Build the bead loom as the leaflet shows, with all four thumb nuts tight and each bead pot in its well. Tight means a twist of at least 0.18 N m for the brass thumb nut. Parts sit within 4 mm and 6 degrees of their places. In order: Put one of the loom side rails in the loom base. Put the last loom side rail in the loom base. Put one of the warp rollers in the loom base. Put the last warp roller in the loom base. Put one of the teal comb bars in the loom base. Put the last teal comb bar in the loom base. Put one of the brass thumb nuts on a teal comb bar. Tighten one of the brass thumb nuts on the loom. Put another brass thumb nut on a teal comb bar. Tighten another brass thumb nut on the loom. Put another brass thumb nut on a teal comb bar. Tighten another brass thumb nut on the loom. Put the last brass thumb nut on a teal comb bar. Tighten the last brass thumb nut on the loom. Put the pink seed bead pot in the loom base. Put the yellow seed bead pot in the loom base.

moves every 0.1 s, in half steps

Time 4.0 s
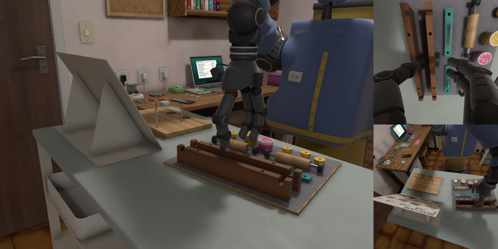C517 R527557415500600500571500570061t500451677i515534678m485534678e529426523

R484514498500482502500t500512500i500488500m500488500e483520490
R494504499500492502500t500512500i500494500m500494500e491512493
Rt500512500i500495500m500495500
Rt500512500i500496500m500496500
R504498499500500500500t500512500i500497500m500497500
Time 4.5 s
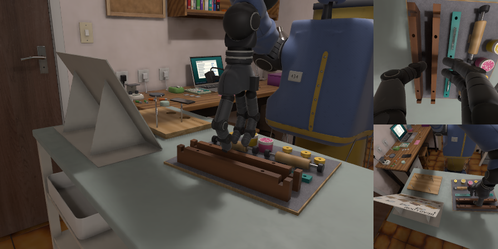C517 R525559415500600500567500574035t500467677i515525678m485525678e527428522

Rt500505499i500495499m500495499
R502498500t500503500i500499500m500499500
Rt500504499i500497499m500497499
Rt500509497i500494498m500494498
Rt500501500i500499500m500499500
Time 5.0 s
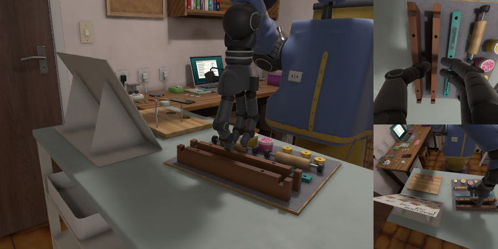C517 R525559415500600500567500574018t500478675i515519677m485519677e527428522

Rt500499501i500503501m500503501
R504496499
R506496499i500503501m500503501
R506496499
hold
hold
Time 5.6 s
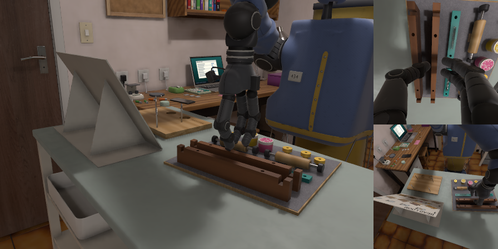C517 R526558415500600500567500574024t500476677i515523678m485523678e527428522

R498510498500498500500
R494522499500496500500
R496522499
R500512500
hold
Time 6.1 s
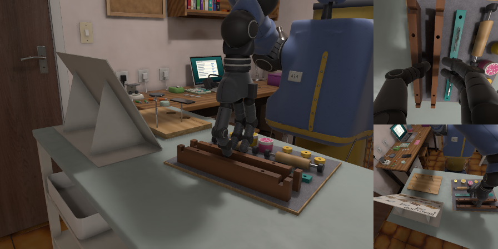C517 R524563415500600500566500575025t500476677i515523678m485523678e526431521

hold
R502498500
hold
hold
hold
R504500499
